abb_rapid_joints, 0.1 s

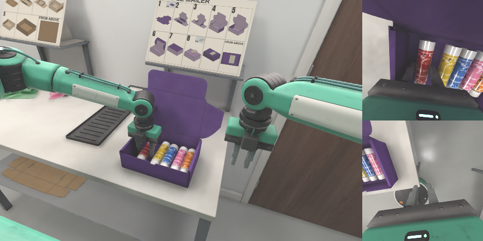R joints 129 53 -120 116 111 -83 56, 501 -272 163, 0 -1 -100, -1 -100 1, 24. L joints 102 22 -110 97 99 -74 70, 578 52 24, 1 0 -100, -3 -100 0, 40. Torso joints 480. Base. Camera 108 -194 521, 81 20 -55, 28 -96 7
T_ROB_R: MoveAbsJ [129.4,53.3,-120.4,116.1,110.9,-83.3,56.0], vmax, fine, tool0;
T_ROB_R: g_MoveTo 23.6;
T_ROB_L: MoveAbsJ [102.2,22.4,-109.5,97.1,99.1,-73.8,70.1], vmax, fine, tool0;
T_ROB_L: g_MoveTo 39.8;
Set_torso [479.7];
Set_base [0.0,0.0,0.0];

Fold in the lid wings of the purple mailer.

T_ROB_R: MoveAbsJ [129.4,53.4,-120.4,116.2,110.9,-83.3,56.1], vmax, fine, tool0;
T_ROB_L: MoveAbsJ [104.4,23.0,-107.4,97.3,101.4,-76.6,69.5], vmax, fine, tool0;
